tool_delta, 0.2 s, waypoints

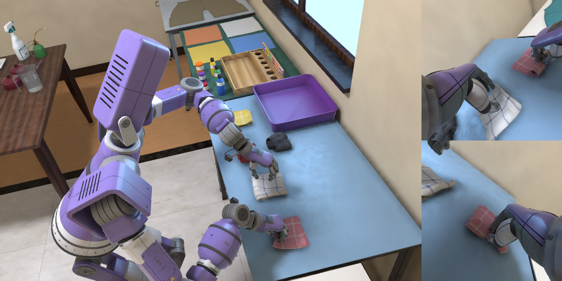R 84 1099 714, 13 99 2, 98 -13 14, 0, tips 17 44 122, 21 59 126, 4 58 125, -13 54 122. L 67 1013 913, 3 100 0, -97 3 23, 37, tips 15 -21 125, 21 -72 125, 4 -73 125, -13 -73 121. Base. Camera 1876, -9 66 75, 99 13 0

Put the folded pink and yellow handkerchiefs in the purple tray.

R501497501503501500500t499498500i500494498m500499500r500502499 L500500500500500500499t500499500i500500500m500499500r500500500 B500500500
